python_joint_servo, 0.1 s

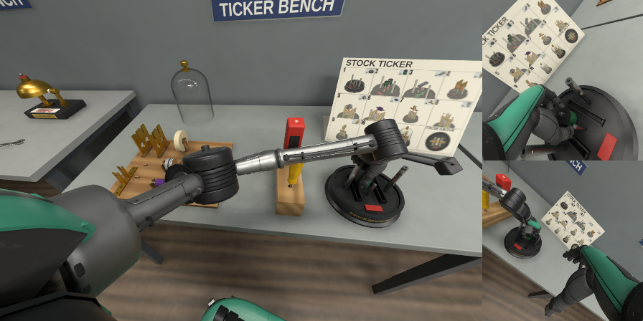R joints 19 73 26 120 88 -93 6, 417 -361 1098, 0 0 -100, 94 35 0, 96, tips 15 -12 123, 21 106 124, 4 106 125, -13 107 122, -28 104 102. L joints 71 -1 -70 72 30 -74 53, 569 -142 862, -2 -3 -100, -97 25 1, 26, tips 16 -18 124, 15 -73 126, 7 -44 70, -10 -41 62, -21 -39 57. Torso joints 230. Base. Head 24 38. Camera 139 34 1283, 62 32 -71, 40 -92 -6
right.servo_j([0.326, 1.277, 0.453, 2.094, 1.534, -1.626, 0.112])
right.gripper.move(0.096)
right.move_thumb(0.015, -0.012, 0.123)
right.move_index(0.021, 0.106, 0.124)
right.move_middle(0.004, 0.106, 0.125)
right.move_ring(-0.013, 0.107, 0.122)
right.move_little(-0.028, 0.104, 0.102)
left.servo_j([1.236, -0.016, -1.217, 1.250, 0.522, -1.300, 0.924])
left.gripper.move(0.026)
left.move_thumb(0.016, -0.018, 0.124)
left.move_index(0.015, -0.073, 0.126)
left.move_middle(0.007, -0.044, 0.070)
left.move_ring(-0.010, -0.041, 0.062)
left.move_little(-0.021, -0.039, 0.057)
torso.move(0.230)
base.move(0.000, 0.000, 0.000)
head.move(0.413, 0.668)

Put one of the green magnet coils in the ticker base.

right.servo_j([0.326, 1.277, 0.453, 2.094, 1.534, -1.627, 0.112])
left.servo_j([1.259, -0.014, -1.195, 1.272, 0.539, -1.339, 0.915])
left.gripper.move(0.028)
left.move_thumb(0.015, -0.015, 0.124)
left.move_middle(0.007, -0.044, 0.073)
left.move_ring(-0.010, -0.041, 0.064)
left.move_little(-0.021, -0.039, 0.059)
